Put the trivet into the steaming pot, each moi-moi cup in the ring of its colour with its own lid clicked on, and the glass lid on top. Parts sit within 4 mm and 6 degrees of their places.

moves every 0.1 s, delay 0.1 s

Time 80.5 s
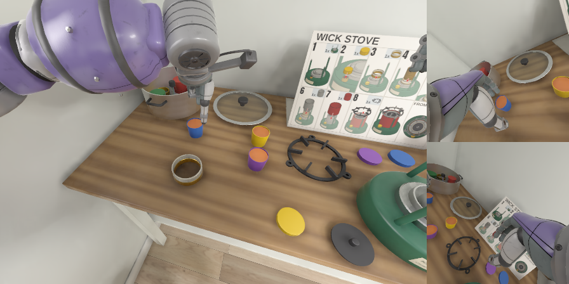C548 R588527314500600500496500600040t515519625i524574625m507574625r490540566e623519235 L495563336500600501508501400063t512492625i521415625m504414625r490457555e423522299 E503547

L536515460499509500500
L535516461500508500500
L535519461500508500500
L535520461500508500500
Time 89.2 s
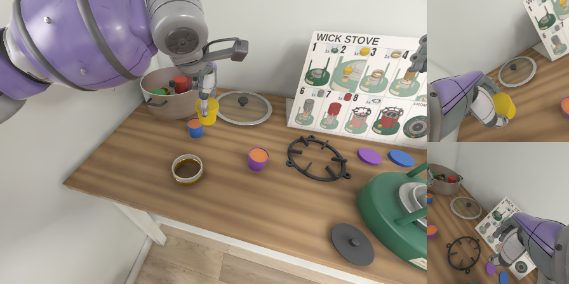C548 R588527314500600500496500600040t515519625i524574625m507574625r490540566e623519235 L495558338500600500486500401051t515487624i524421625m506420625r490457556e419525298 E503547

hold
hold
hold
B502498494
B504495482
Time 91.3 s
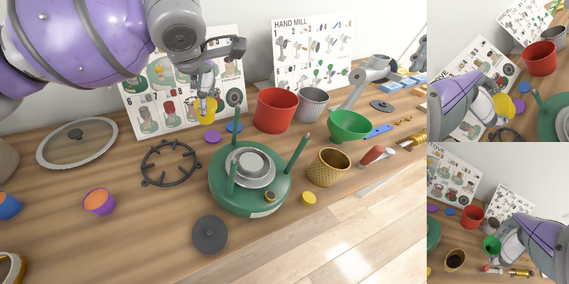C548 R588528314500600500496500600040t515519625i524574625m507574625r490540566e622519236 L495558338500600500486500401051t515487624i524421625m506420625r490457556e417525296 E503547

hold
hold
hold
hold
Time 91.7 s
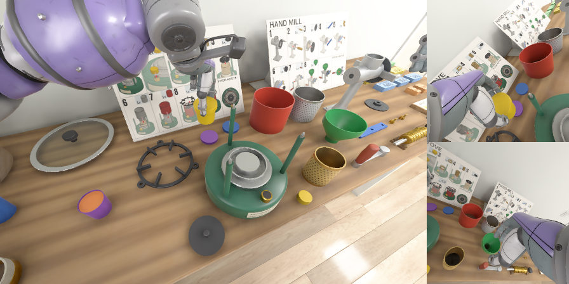C548 R588527314500600500496500600040t515519625i524574625m507574625r490540566e623519235 L495557338500600500486500401051t515487624i524421625m506420625r490457556e418525298 E503547

hold
L488500498500499500500
L475499495
L459499493500498500500
L450499492500497500500
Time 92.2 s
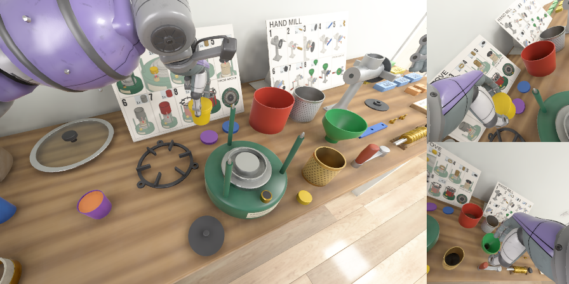C548 R588528314500600500496500600040t515519625i524574625m507574625r490540566e623519235 L490558337500600500487500401051t515487624i524421625m506420625r490457556e414525295 E503547

L445500491500496500500e457500468
L444499490500496500500
L443499490500496500500
L442500489499496501500
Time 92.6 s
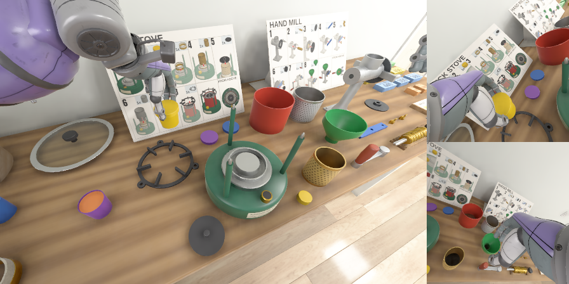C548 R588528314500600500496500600040t515519625i524574625m507574625r490540566e623519235 L468557334500600501492501400051t515487624i524421625m506420625r490457556e396526283 E503547

L442499490499497501500
L442499490499497500500
L442499490500496500500
L442500490500496500500
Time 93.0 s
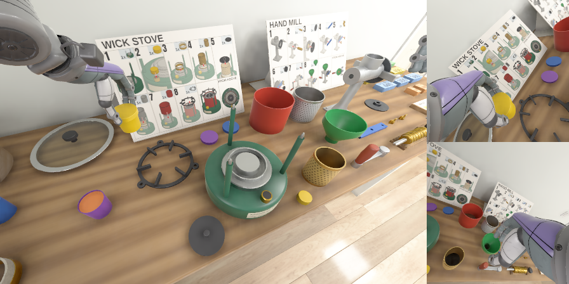C548 R588528314500600500496500600040t515519625i524574625m507574625r490540566e623519235 L444557330500600500497500400051t515487624i524421625m506420625r490457556e382527264 E503547

L442499490500496500500
L442499490500496500500i498519497m499517496
L442499490500496501500
L444500491500496501500
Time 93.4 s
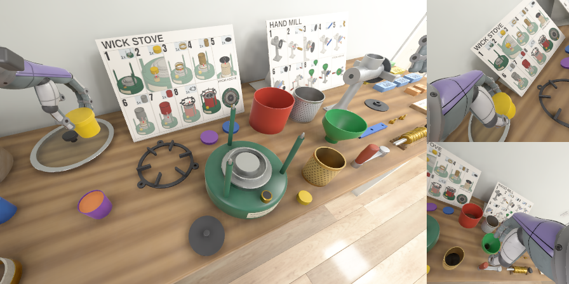C548 R588528314500600500496500600040t515519625i524574625m507574625r490540566e623519235 L419557326500600500502500400051t515487624i524421625m506420625r490457556e374526243 E503547

L442499490500496500500
L442499490500496500500e497499469
L443499490500497500500e499502476
L443499491500497500500
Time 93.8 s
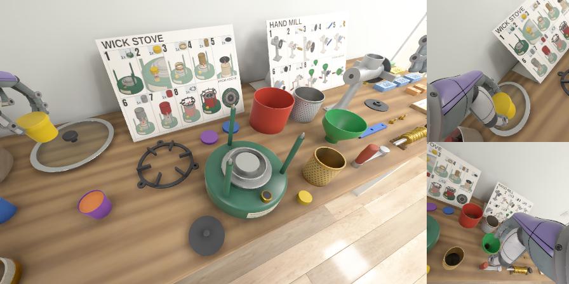C548 R588528314500600500496500600040t515519625i524574625m507574625r490540566e623519235 L395557322500600500508500400051t515487624i524421625m505420625r490457556e372525228 E503547

L443499490500496501500
L442500490500496501500
L443499490500496501500
L443499490500496500500
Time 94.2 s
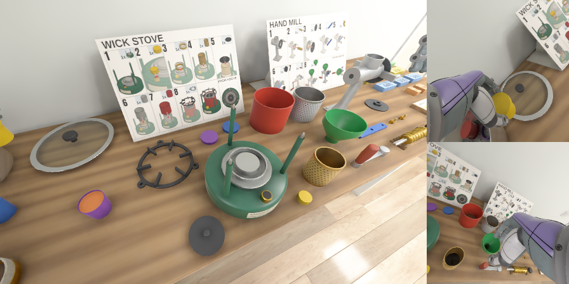C548 R588528314500600500496500600040t515519625i524574625m507574625r490540566e623519235 L371557318500600500513500401051t515487624i524421625m505420625r490457556e372525221 E503547

L443499490500496500500
L443500490500496501500
L443500490500496501500
L443499490500496501500
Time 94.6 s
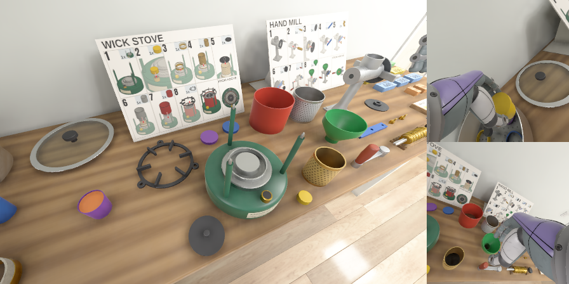C548 R588528314500600500496500600040t515519625i524574625m507574625r490540566e623519235 L347557314500600500518500402051t515487624i524421625m505420625r490457556e372524221 E503547

L445499491500497501500
L449499492500497501500
L459499494500497501500
L470500495
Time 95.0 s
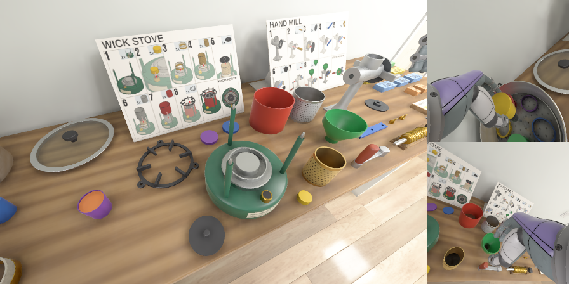C548 R588528314500600500496500600040t515519625i524574625m507574625r490540566e623519235 L324556310500600500523500403051t515487624i524421625m505420625r490457556e372525230 E503547

L485500497
L495499499500499500500
hold
L500499501
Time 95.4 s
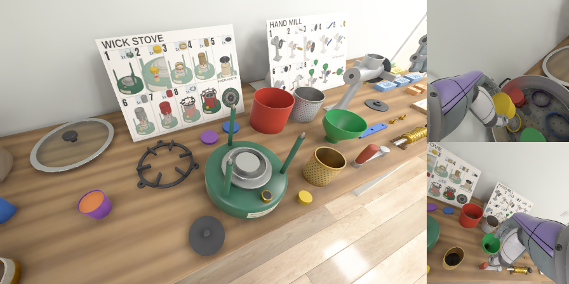C548 R588528314500600500496500600040t515519625i524574625m507574625r490540566e623519235 L316557309500600500524500403051t515487624i524421625m505420625r490457556e373525237 E503547

hold
hold
Lt502463490m501518496
hold
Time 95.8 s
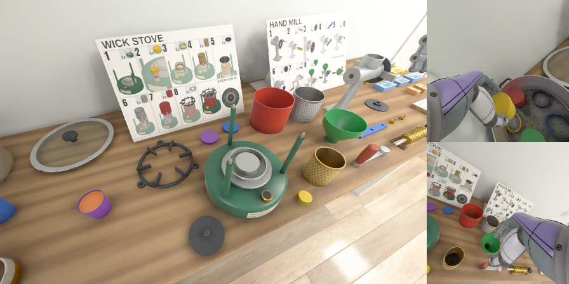C548 R588528314500600500496500600040t515519625i524574625m507574625r490540566e623519235 L316556309500600500525500403051t515487624i524421625m505420625r490457556e373525237 E503547

L500500499
L500500498
hold
hold
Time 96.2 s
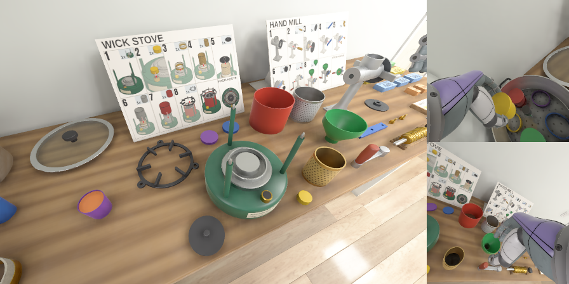C548 R588528314500600500496500600040t515519625i524574625m507574625r490540566e623519235 L316556309500600500525500403051t514487624i524421625m507420625r490457556e373525237 E503547

hold
L496509499499500503500t503469493i498517497m500515496
L493519497498500505500t503473495i498515498m500513497
L490528496498500507500t502477496i498513498m500512498
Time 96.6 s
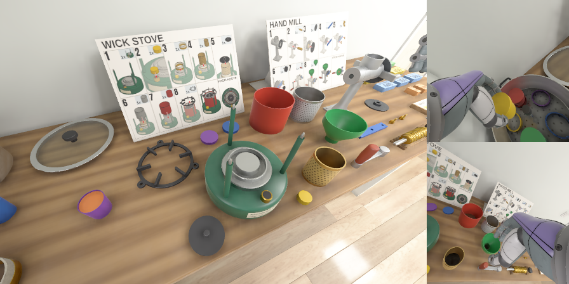C548 R588528314500600500496500600040t515519625i524574625m507574625r490540566e623519235 L315558308499600500525500403052t514487624i524421625m507420625r490457556e373525236 E503547

L490531496499500507500t502479497i498512498m500510498
L493533497t502483498i498509499m500508499
L497533498t502484498i498508499m500507499
L500527500
